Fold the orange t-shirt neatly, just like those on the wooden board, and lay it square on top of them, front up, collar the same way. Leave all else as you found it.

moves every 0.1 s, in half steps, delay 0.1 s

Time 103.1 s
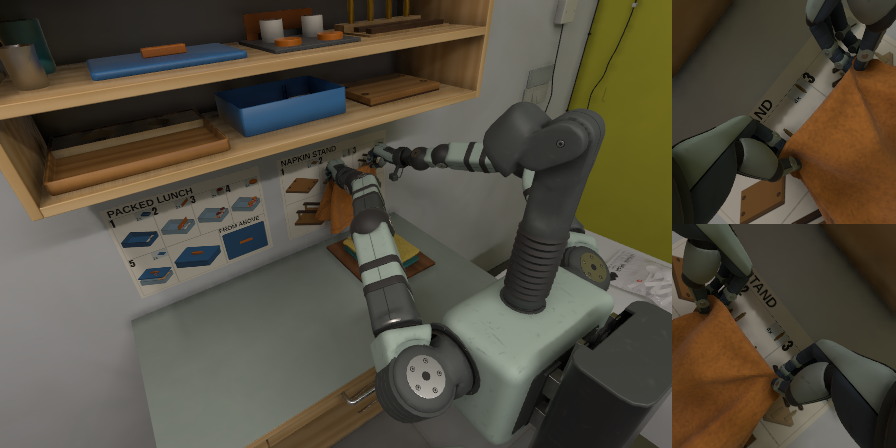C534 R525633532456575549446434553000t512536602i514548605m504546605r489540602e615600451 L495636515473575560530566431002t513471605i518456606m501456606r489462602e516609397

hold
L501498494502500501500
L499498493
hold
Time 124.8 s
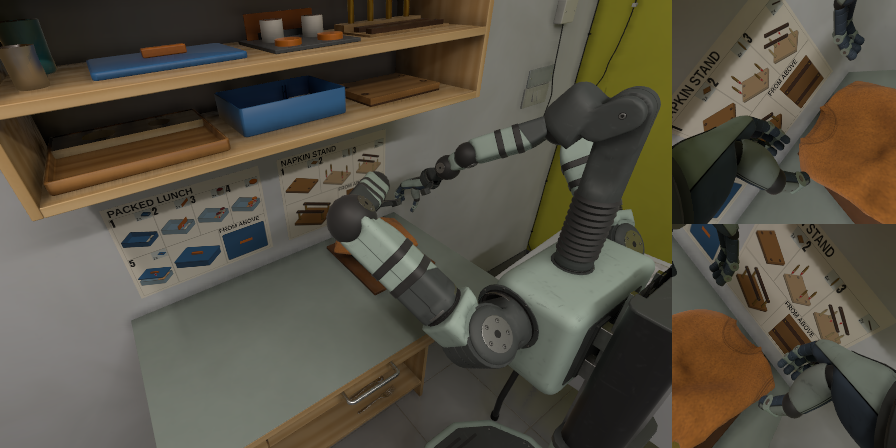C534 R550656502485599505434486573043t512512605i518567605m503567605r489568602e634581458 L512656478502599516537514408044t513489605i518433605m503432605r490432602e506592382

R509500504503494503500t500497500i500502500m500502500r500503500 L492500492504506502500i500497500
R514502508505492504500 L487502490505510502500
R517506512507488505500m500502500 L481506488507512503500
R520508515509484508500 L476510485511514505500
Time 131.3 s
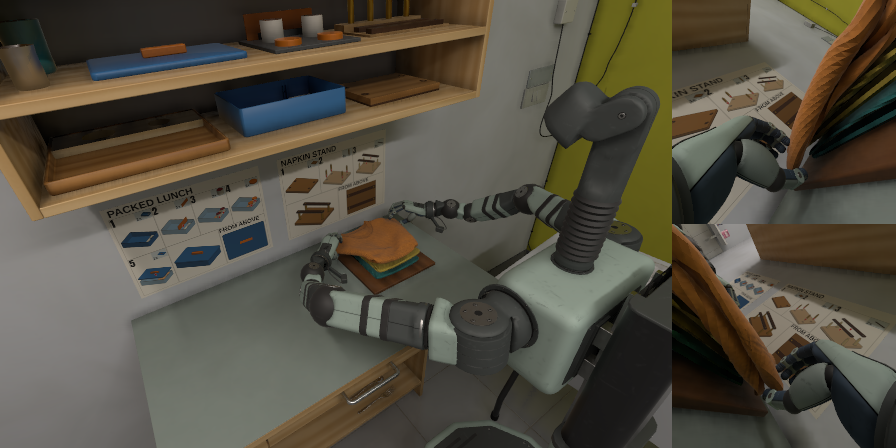C534 R546687528426566510434425509024t513521604i518557605m503557605r489557602e638644480 L494689491523567571480574436033t513484605i518438605m503438605r490438602e492646383

Rt500504500r500495500 Lt500496500i500504500m500505500r500506500
Rt500504500i500495500m500495500r500495500 Lt500495500i500504500m500505500r500506500
Rt500504500i500495500m500495500r500495500 Lt500495500i500504500m500505500r500506500
Rt500504500i500495500m500495500r500495500 Lt500495500i500504500m500505500r500506500
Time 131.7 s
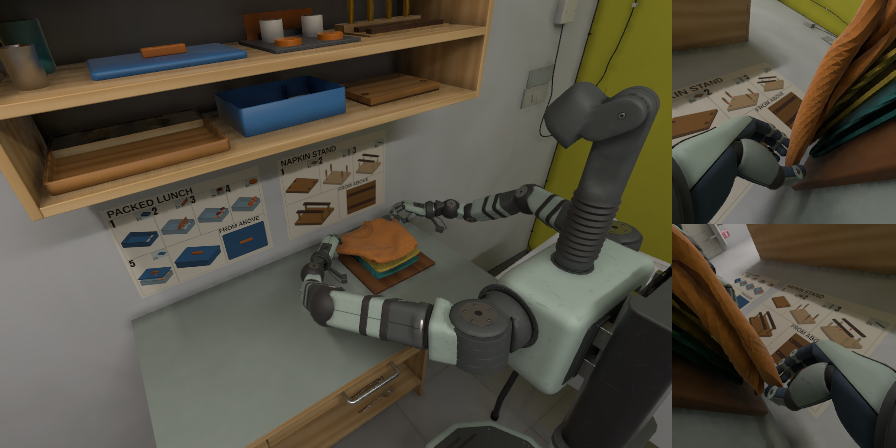C534 R546687528426566510434425509014t513525605i518552605m503551605r489552602e638644480 L494689491523567571480574436023t513479605i518442605m503444605r490445602e492646383

Rt500505500i500495500m500495500r500495500 Lt500495500i500504500m500505500r500506500
Rt500505500i500495500m500495500r500495500 Lt500495500i500504500m500505500r500506500
Rt500505500i500495500m500495500r500495500 Lt499495500i500504500m500505500r500506500
Rt500505500i500494500m500495500r500495500 Lt499495500i500504500m500505500r500506500
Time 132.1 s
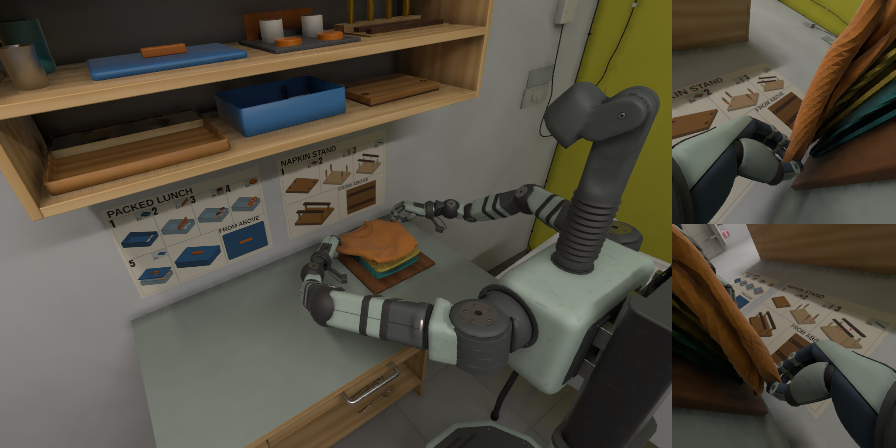C534 R546687528426566510434425509004t513530605i518547606m503546605r489546602e638644480 L494689491523567571480574436013t513474605i518446605m503450605r489452603e492646383

Rt500506500i500493499m500495500r500495500 Lt500495500i500505500m500505500r500506499
Rt500507500i500492498m500494500r500495500 Lt500494500i500505500m500506500r500506499
Rt500506499i499496499m500498499 Lt500494500i500505500m500506500r500505500
Rt501517494i498490496m500495497 Lt500494500i500506500m500506500
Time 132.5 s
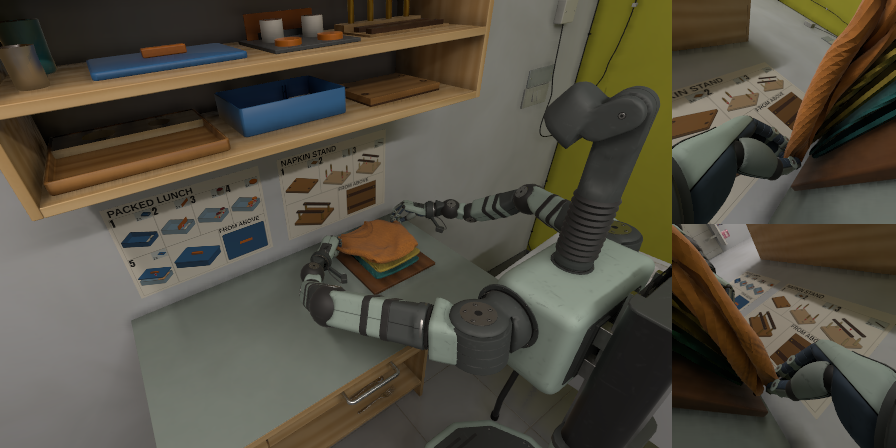C534 R546687528426566510434425509001t513530606i519544606m503542607r489540602e638644480 L494689491523567571480574436002t513468605i518451606m503456606r489459602e492646383

Rt502527488i497484493m501492495 Lt500493499i500506500m500506499r500502500
Rt503532485i498480491m501490495 Lt500492499i500507499
Lt500495499i500509498
Lt501489497i500507498m501505497
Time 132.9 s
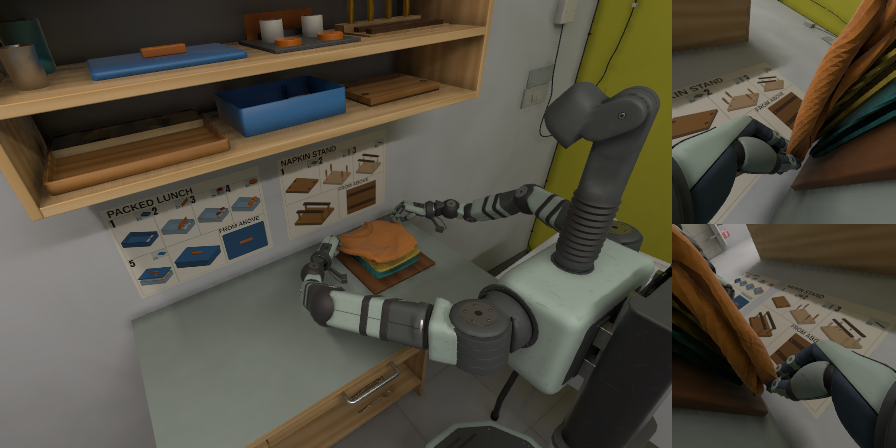C534 R546687528426566510434425509000t513531606i519544606m503541606r489539602e638644480 L494689491523567571480574436001t512469606i518454607m503457607r489462602e492646383

Lt502477492i499513495m501509495
Lt503468487i498518492m501512494
Lt504465485i497519491
L503498499m501513493
hold
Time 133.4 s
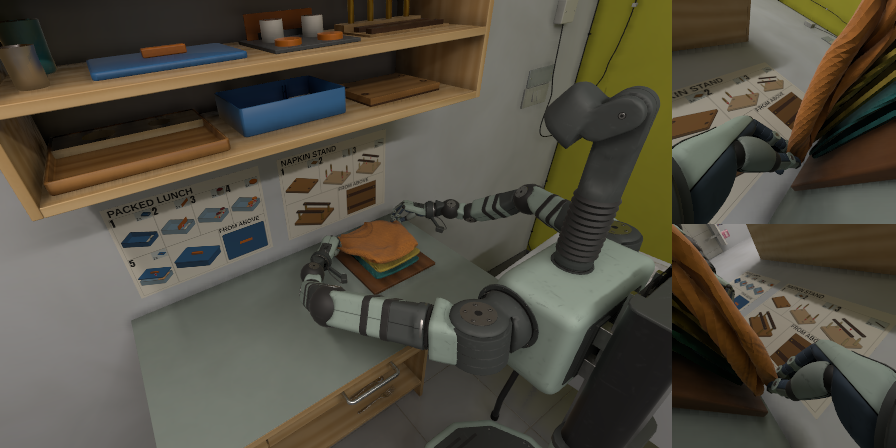C534 R546687528426566510434425509000t513531606i517544606m503541606r489539602e638644480 L494689491523567571480574436000t513467606i517455606m507456608r489462602e492646383

hold
Lt503467485
R499496497 L503496499
hold
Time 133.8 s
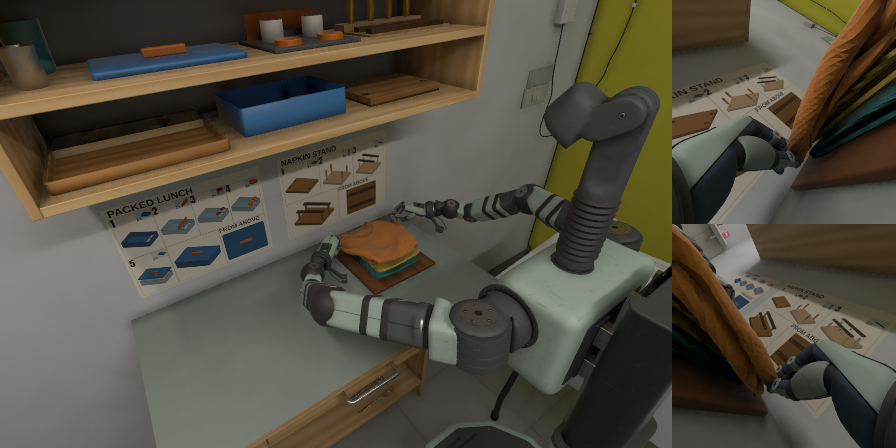C534 R545687528426566510434425509000t513531606i517544606m503541606r489539602e638644480 L494689491523567571480574436000t513467606i518454606m505456608r489462602e492646383

hold
hold
R502496496
L503496499
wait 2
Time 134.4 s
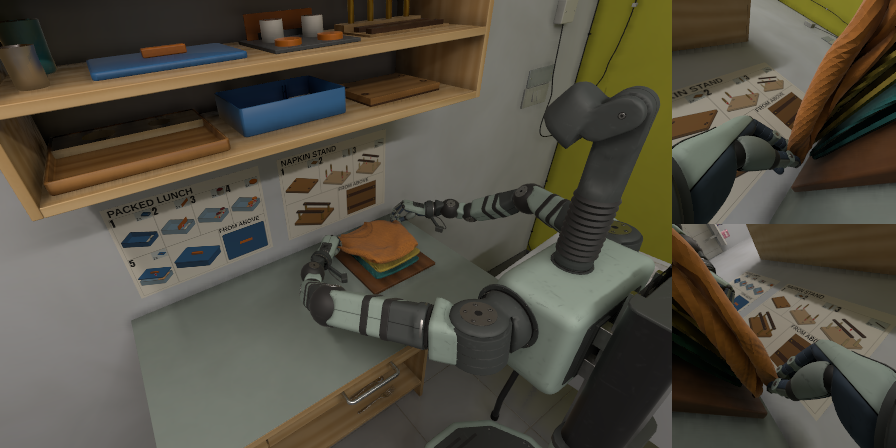C534 R545687528426566510434425509000t513531606i517544606m503541606r489539602e638644480 L494689492523567571480574436000t513467606i518454606m505456608r489462602e492646383

L501498498
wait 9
R502490496501500498500 L503492499
R503482497 L503484497
R504476495499500497500 L504476495497500501500
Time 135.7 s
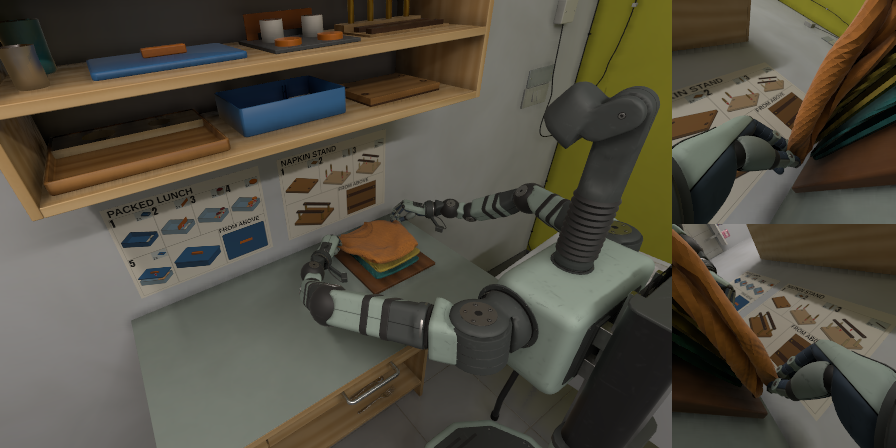C534 R545686528426567510434426509000t513531606i517544606m503541606r489539602e638643480 L494688492523567571480574436000t513467606i518454606m505456608r489462602e492646383

R506470492500500496500 L505470493
R508462491500500496500 L506462492497500501500e490472487
R511456490498498495500 L507458490495500502500e491470485
R513452486499498493500 L507452490495500502500
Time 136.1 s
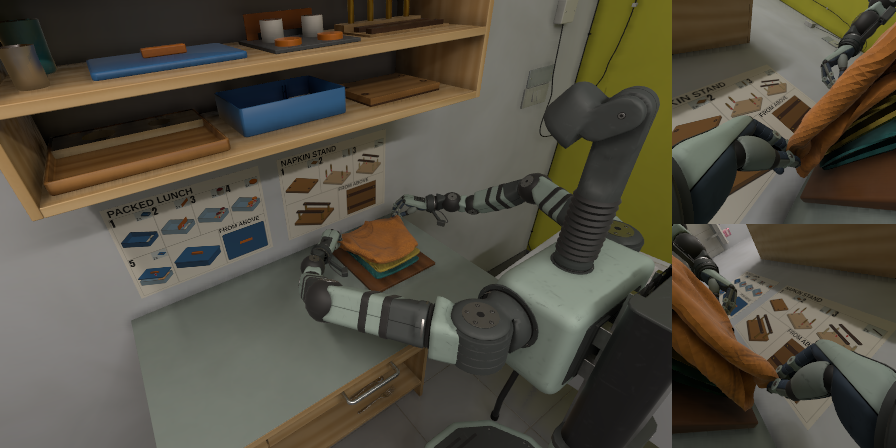C534 R546680527428569510432427509000t513531606i517544606m503541606r489539602e641635481 L495682491522569569479573435000t513467606i518454606m505456608r489462602e490640380

R514452484500498491500 L510450487495500502500
R516450483500498491500 L514452484492502503500
R518452479500498491500 L517454481490502502500
R521454477498496490500 L519456478490502502500
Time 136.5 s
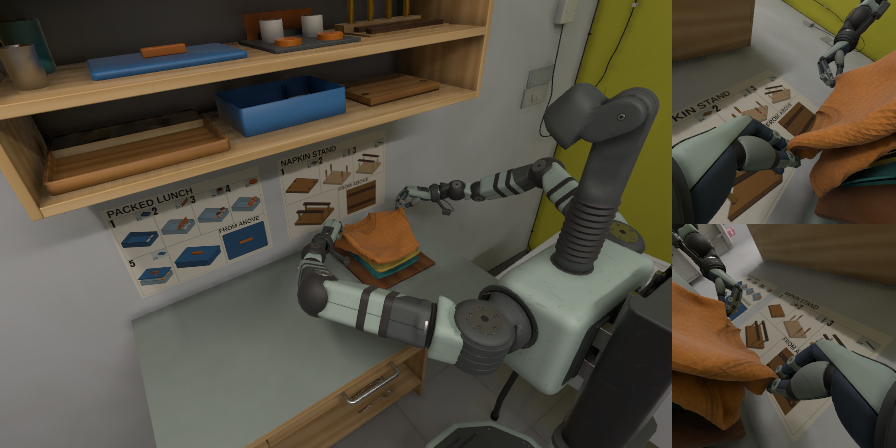C534 R549670524432573508427432509000t513531606i517544606m503541606r489539602e646622480 L497672488521572566477569431000t513467606i518454606m505456608r489462602e488630376

R522454475499496488500e527452488 L519456476490504502500
R523458473500496489500 L520458474489504504500
R524460471500496489500 L523460473489504504500
R524462469499498488500 L523462473489502504500
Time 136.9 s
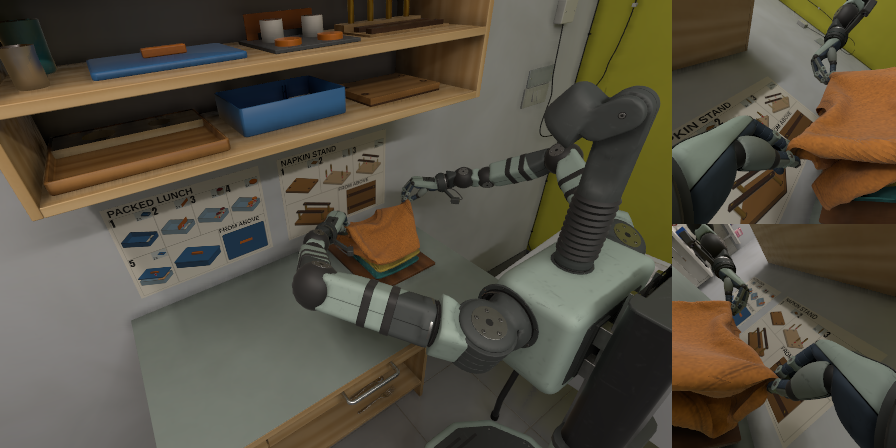C534 R554660519438578506422437507000t513531606i517544606m503541606r489539602e653611477 L501663483521578560474563427000t513467606i518454606m505456608r489462602e488619370

R524462469499498488500 L522464470489502504500
R526466466499496488500 L525466467489504504500e502472475
R527468464499496488500 L526468466488504503500
R528472462499496487500 L528470466488504503500
